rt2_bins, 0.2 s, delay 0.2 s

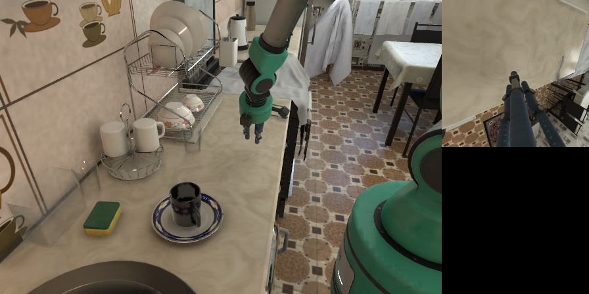R 441 -415 67, 5 -45 -89, 66 -66 37, 29. Camera 326 521 607, 21 -82 -53, -97 -24 0

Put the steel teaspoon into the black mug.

0 128 96 127 142 110 67 204
